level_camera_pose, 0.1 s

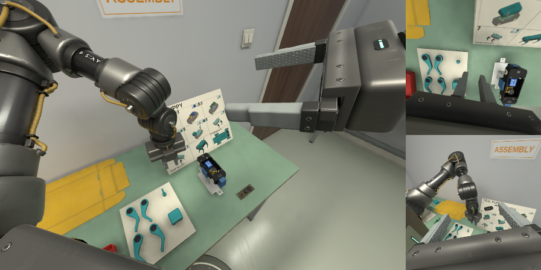R 67 81 189, -80 31 51, 47 -20 86, 110. L -115 424 305, -1 100 6, 90 -2 44, 25. Base. Camera 606, 0 68 73, 100 0 0
R517520297420531551547480586110 L471606326499600506590498544025 B500500500

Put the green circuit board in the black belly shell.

B491500524
